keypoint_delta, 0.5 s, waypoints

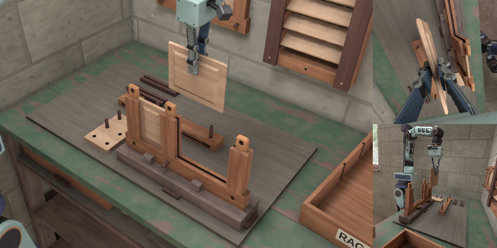R 33 543 909, -1 100 2, -61 1 -80, 14. Base. Camera 878, 1 62 78, 100 -2 0

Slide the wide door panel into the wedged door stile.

R521457381493501481510499503 B500500500
